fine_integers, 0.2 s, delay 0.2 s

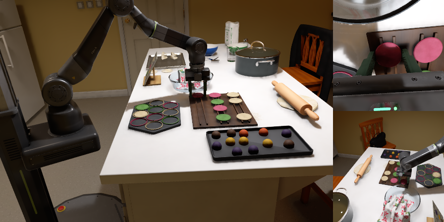R 658 -125 32, 0 0 -100, 89 -45 0, 55. Base. Camera 55 -1146 503, 36 83 -42, 90 -42 -7
65751,-12505,3218,-26720,-16518,46,5544,0,0,0

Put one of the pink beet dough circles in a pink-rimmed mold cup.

60573,-13782,7946,-26730,-16525,31,5526,-7,-14,0
